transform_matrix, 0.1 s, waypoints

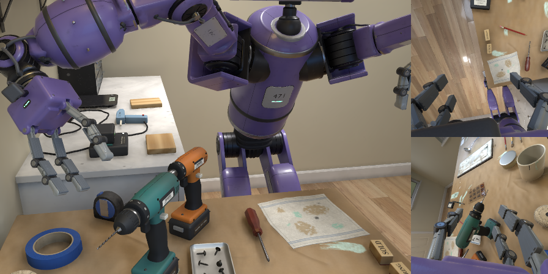R 608 -525 261, 61 49 -63, -16 -70 -70, 77. L 581 125 324, 0 0 -100, 0 -100 0, 128. Camera 1223 -433 545, -92 16 -36, 17 98 0
right matrix: 0.781 -0.156 0.605 0.608 -0.521 -0.697 0.492 -0.525 0.345 -0.700 -0.626 0.261; gripper: 0.077
left matrix: 1.000 0.000 -0.001 0.581 0.000 -1.000 0.000 0.125 -0.001 0.000 -1.000 0.324; gripper: 0.128

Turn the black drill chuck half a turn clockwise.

right matrix: 0.798 -0.175 0.577 0.603 -0.495 -0.737 0.461 -0.527 0.345 -0.653 -0.674 0.275
left matrix: 1.000 0.000 0.000 0.581 0.000 -1.000 0.000 0.125 0.000 0.000 -1.000 0.324
